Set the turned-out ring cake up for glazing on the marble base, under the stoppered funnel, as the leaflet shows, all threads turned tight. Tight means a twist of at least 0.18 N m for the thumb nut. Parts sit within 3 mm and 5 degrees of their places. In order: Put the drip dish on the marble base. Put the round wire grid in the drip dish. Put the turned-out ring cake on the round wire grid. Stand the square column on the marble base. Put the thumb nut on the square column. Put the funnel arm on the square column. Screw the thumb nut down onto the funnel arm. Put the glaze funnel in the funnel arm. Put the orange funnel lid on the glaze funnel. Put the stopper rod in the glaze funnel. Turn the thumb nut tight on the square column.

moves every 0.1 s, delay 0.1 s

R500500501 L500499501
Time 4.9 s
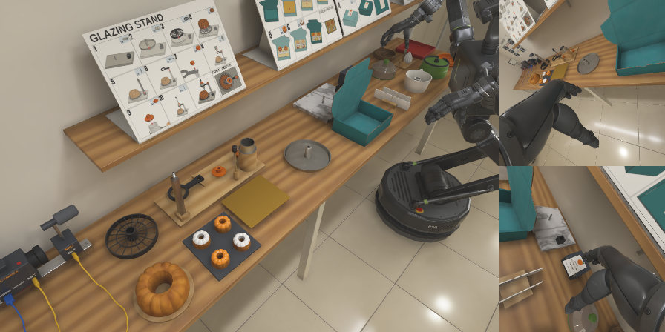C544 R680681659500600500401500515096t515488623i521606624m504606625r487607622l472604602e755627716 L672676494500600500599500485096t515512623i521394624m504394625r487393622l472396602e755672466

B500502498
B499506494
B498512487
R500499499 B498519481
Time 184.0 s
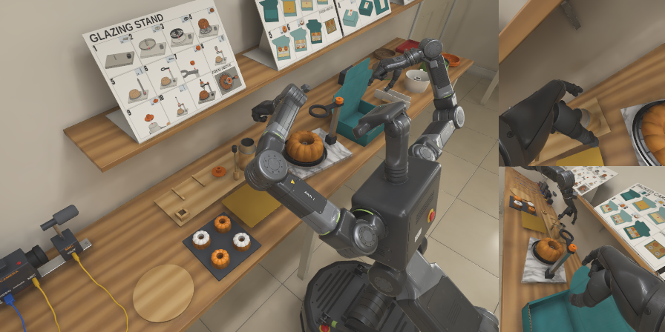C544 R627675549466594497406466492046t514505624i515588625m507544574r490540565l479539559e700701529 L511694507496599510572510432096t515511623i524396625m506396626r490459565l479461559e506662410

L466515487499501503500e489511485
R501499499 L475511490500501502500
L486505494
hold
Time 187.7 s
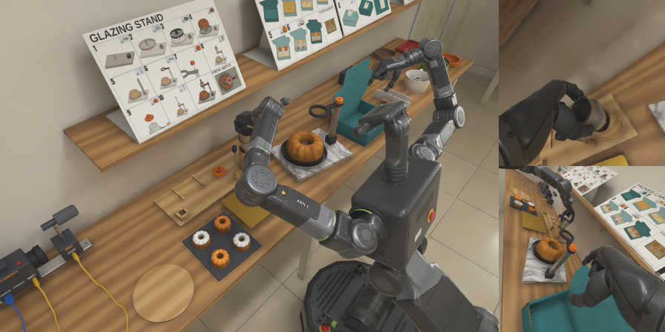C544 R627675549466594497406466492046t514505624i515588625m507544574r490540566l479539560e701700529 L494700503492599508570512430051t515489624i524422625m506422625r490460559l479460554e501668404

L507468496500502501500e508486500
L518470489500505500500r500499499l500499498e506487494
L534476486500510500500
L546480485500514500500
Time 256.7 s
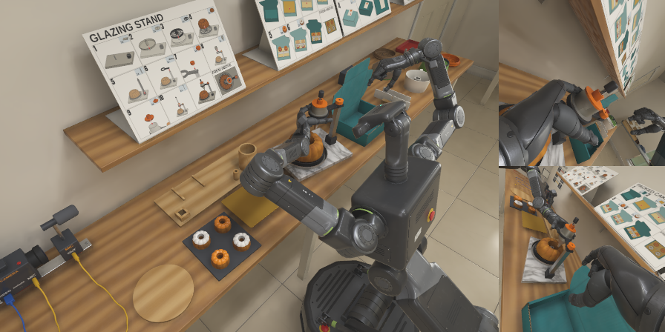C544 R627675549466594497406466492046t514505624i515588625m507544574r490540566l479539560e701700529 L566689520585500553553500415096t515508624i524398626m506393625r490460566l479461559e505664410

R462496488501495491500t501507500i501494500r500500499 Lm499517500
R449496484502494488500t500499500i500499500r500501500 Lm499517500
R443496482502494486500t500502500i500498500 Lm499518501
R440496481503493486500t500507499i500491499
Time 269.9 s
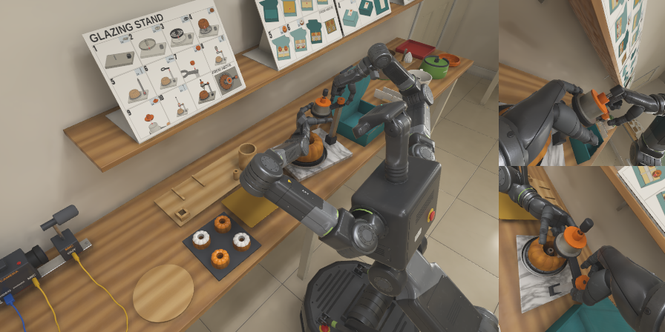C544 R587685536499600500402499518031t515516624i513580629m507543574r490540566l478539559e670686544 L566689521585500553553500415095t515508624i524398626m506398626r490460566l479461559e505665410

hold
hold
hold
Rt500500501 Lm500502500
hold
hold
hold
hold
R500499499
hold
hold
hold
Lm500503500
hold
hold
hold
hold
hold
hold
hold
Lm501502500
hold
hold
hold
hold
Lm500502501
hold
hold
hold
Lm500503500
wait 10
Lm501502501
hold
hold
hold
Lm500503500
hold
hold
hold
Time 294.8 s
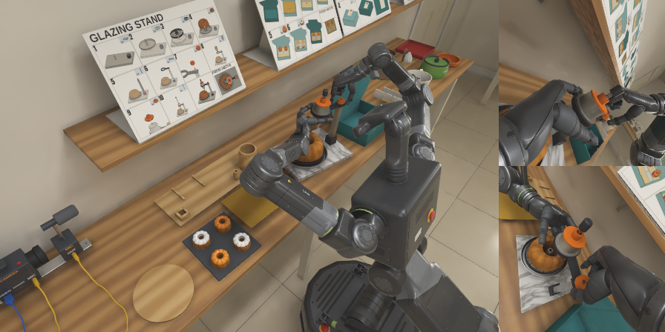C544 R587684536499600500402499518031t515516625i513580629m507543574r490540566l478539559e670686544 L566689521585500553553500415095t515508624i524398626m506398625r490460566l479461559e505665410

R509470502501500501500 L495503507
R519471504501500503500 L495502506m500499500
R534479508501500507500 L496501505m500498500
R547489511502500510500 L498500503
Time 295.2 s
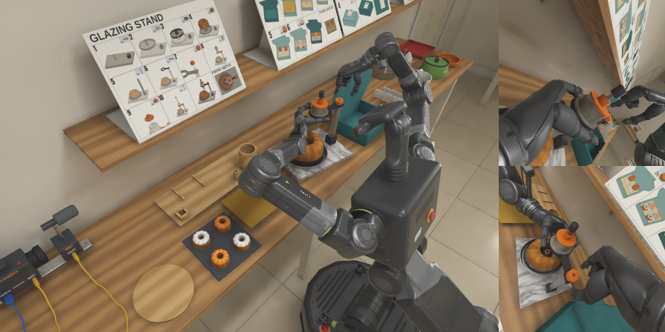C544 R592674538496600500402496518031t515516625i513580629m507543574r490540566l478539559e669683544 L563690524585500553553500415094t515508624i524398626m507399626r490460566l479461559e504668412

R553495513502500511500 L499499503
R552497513502500510500 L498499502m500499500
R547498512502500509500 L497499502
R541498509502500508500 L497499501
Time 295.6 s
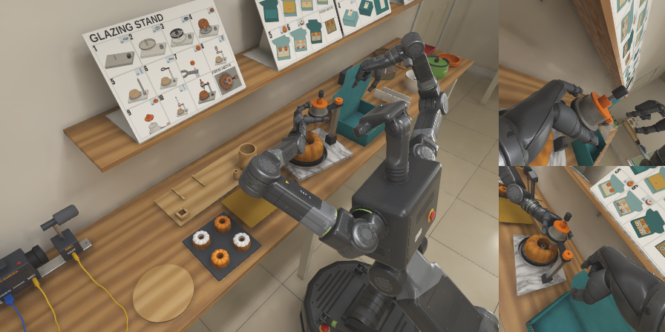C544 R611672544482598503403482518031t515516625i513580629m507543574r490540566l478539559e685691539 L563691525585500553553500415096t515509624i524398626m507398626r490460566l479461559e504669413

R533498507502500507500
R523498505501500504500
R511498502
R503499500500500500500
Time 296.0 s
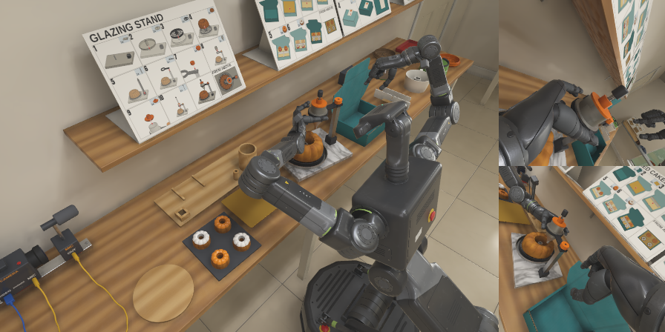C544 R623672547474596505405474517031t515516625i513580629m507543574r490540566l478539559e696697533 L563691526585500553553500415096t515509624i524398626m507398626r490460566l479461559e503670413

hold
R500499498
Lt501499500
hold
hold
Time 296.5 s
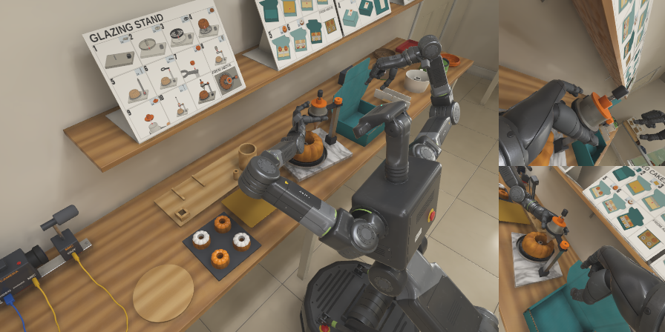C544 R623672547474597504405474517031t515516625i513580629m507543574r490540566l478539559e697697532 L562691526585500553553500415096t515509624i524398626m507398626r490460566l479461559e503670413

hold
hold
hold
Lt500499500
hold
Lt500498500
Lt500496501
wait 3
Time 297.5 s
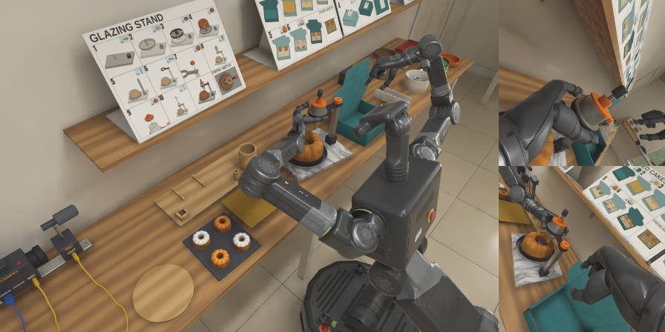C544 R623672547474597504405474517031t515516625i513580629m507543574r490540566l478539559e696697532 L563691526585500553553500415093t516506624i524398626m507398626r490460566l479461559e503670413

hold
hold
hold
hold
hold
hold
Lt499499500
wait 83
Lt500499500
hold
hold
hold
hold
hold
hold
hold
hold
hold
hold
hold
hold
hold
hold
hold
hold
hold
hold
hold
hold
hold
hold
hold
hold
hold
hold
hold
hold
hold
hold
Lt499499500
hold
hold
hold
hold
hold
hold
hold
hold
hold
Lt500499500
hold
hold
hold
hold
hold
hold
hold
hold
hold
hold
hold
hold
hold
Lt501499500
hold
hold
hold
hold
hold
hold
hold
hold
hold
hold
hold
hold
hold
Lt501499500
hold
hold
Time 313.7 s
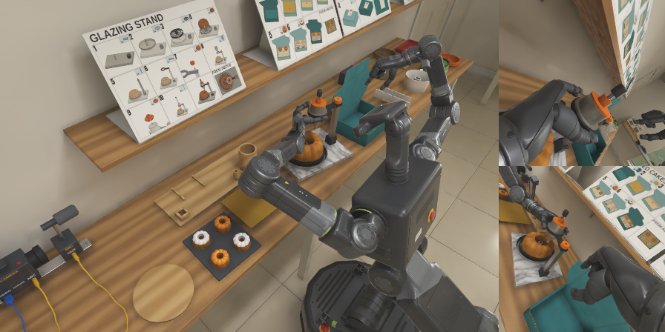C544 R623672547474597504405474517031t515516625i513580629m507543574r490540566l478539559e696697532 L562691526585500553553500415092t517505624i524398626m507398626r490460566l479461559e503670413

hold
hold
hold
hold
hold
Lt501500500
hold
hold
hold
hold
hold
hold
hold
hold
hold
hold
hold
hold
hold
hold
hold
hold
hold
hold
hold
hold
hold
hold
hold
hold
hold
hold
hold
Lt500499500
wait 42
Lt499500500
hold
hold
hold
hold
hold
hold
hold
hold
hold
hold
hold
hold
hold
hold
hold
Lt500499500
hold
hold
hold
hold
hold
hold
hold
hold
hold
hold
hold
hold
hold
hold
hold
hold
hold
hold
hold
hold
hold
hold
hold
hold
hold
hold
hold
hold
hold
hold
hold
hold
hold
hold
Rt500492500i499510499 L502497496
Rt500488500i500514498 L503496493
L504495491t500501501
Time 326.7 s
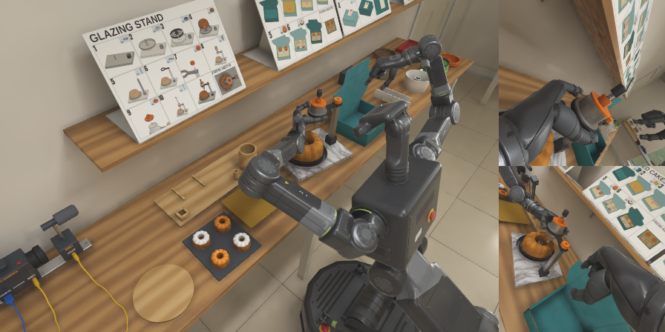C544 R623672547474597504405474517033t515514625i513582628m507543574r490540566l478539559e696697532 L563691526585500553553500415092t516505624i524398626m507398626r490460566l479461559e503670413

L504496491t499503501
L504497493t499504501
L503498495
L502499496
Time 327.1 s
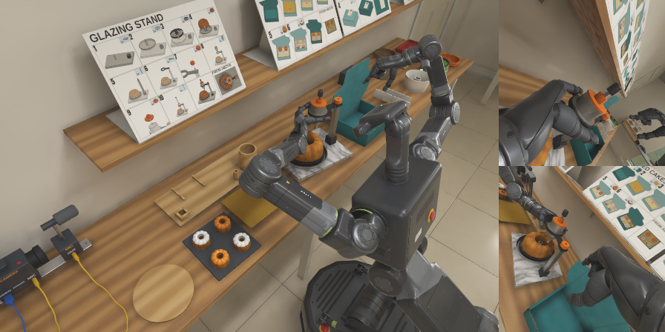C544 R623672547474597504405474517048t515504625i513590628m507543574r490540566l478539559e696697532 L564689523585500553553500415095t515508624i524398626m507398626r490460566l479461559e504667411

L502499496
hold
hold
hold
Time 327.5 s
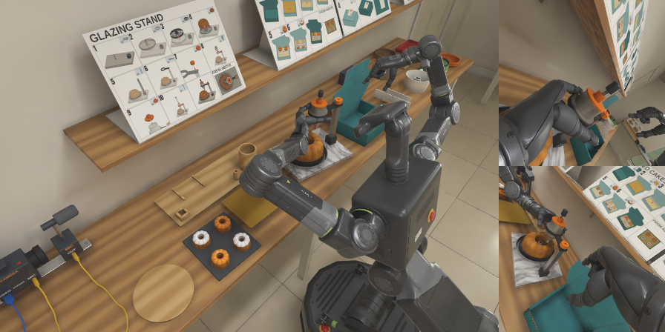C544 R623672547474597504405474517048t515504625i513590628m507543574r490540566l478539559e696697532 L565689522585500553553500415096t515509624i524398626m507397625r490460566l479461559e504666411

hold
hold
hold
hold
Lm499501500
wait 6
Lm501501500
Lm501501499
hold
hold
Lm500501500
hold
Lm500501501
hold
hold
Lm499501500
hold
hold
hold
hold
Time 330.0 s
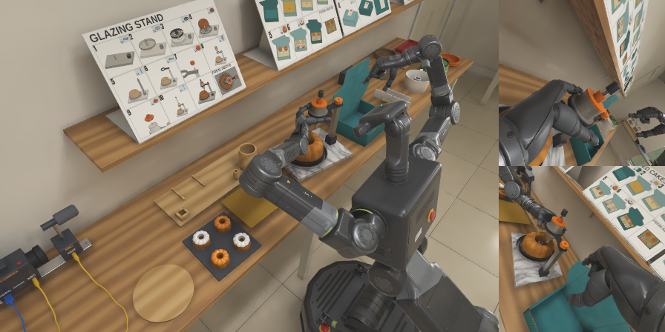C544 R623672547474597504405474517048t515504625i513590628m507543574r490540566l478539559e696697532 L565689522585500553553500415096t515509624i524398626m506397626r490460566l479461559e504666411

hold
Lm500500501
hold
hold
hold
hold
Lm500500499
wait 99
L494499499
L487499498
L478499493
L473498486
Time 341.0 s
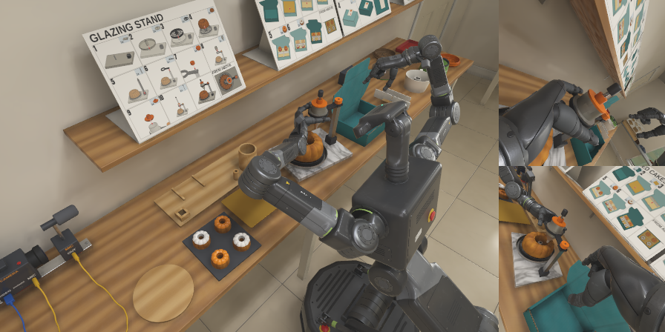C544 R623672547474597504405474517048t515504625i513590628m507543574r490540566l478539559e697697532 L563689522585500553553500415096t515509624i524398626m506397625r490460566l479461559e503668410

L467496480
L464492476
L462488475
L463486476
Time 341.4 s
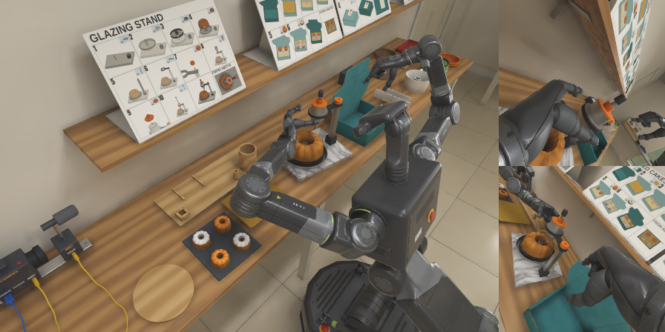C544 R623672547474597504405474517048t515504625i513590628m507543574r490540566l478539559e696697532 L551688516585500553553500415096t515509624i524398626m506397625r490460566l479461559e496677398

L468487480
L476490484
L487493490
hold
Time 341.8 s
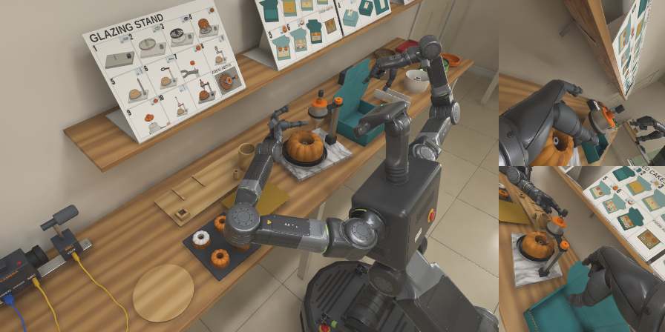C544 R623672547474597505405474517048t515504625i513590628m507543574r490540566l478539559e697697532 L538684508584500554554500416096t515509624i524398626m506397625r490460566l479461559e491693387

hold
hold
hold
hold
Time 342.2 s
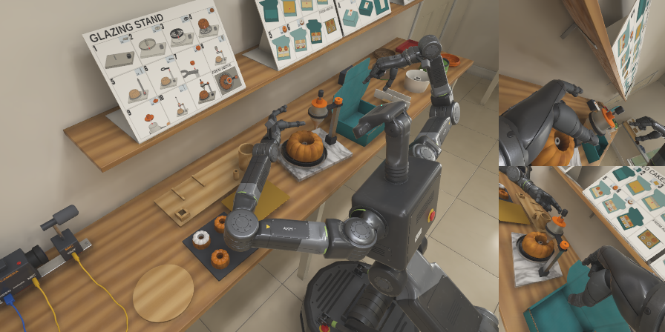C544 R623672547474597504405474517048t515504625i513590628m507543574r490540566l478539559e697697532 L537683507585500553553500415096t515509624i524398626m506397625r490460566l479461559e491695386

hold
hold
hold
hold
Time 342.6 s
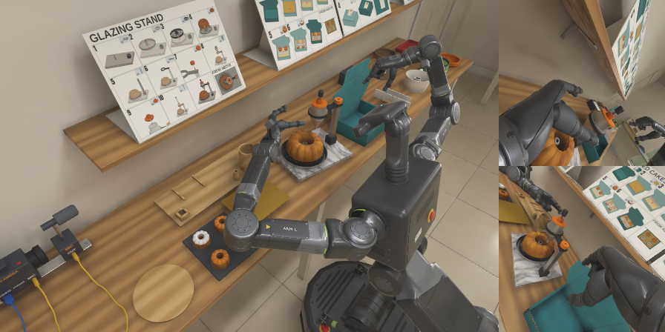C544 R623672547474597504405474517048t515504625i513590628m507543574r490540566l478539559e697697532 L537683507585500553553500415096t515509624i524398626m506397625r490460566l479461559e491695386

hold
hold
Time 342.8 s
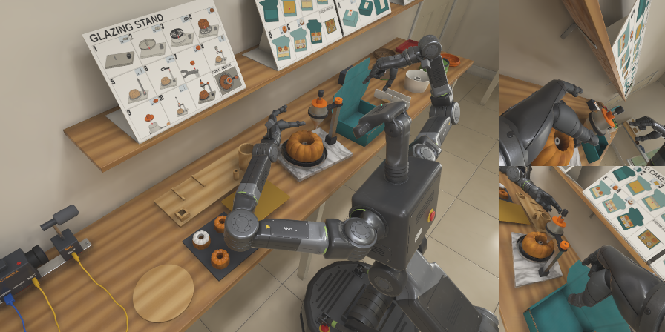C544 R623672547474597504405474517048t515504625i513590628m507543574r490540566l478539559e697697532 L537683507585500553553500415096t515509624i524398626m506397625r490460566l479461559e491695386

hold
hold
hold
hold
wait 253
done
